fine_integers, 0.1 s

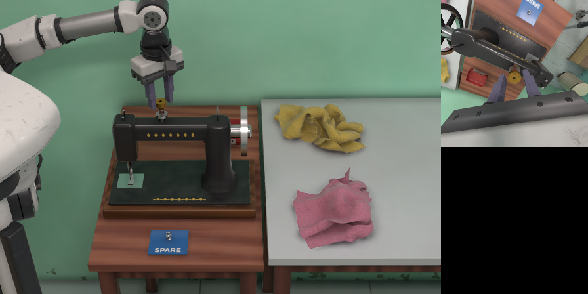R 700 0 280, 0 0 -100, -95 30 0, 36. Camera -379 -927 1212, 65 46 -60, 56 -83 -2
69954,-22,27994,-18529,25355,-17,3567

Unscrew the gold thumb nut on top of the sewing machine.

69950,-25,27994,-11336,29290,-22,3566
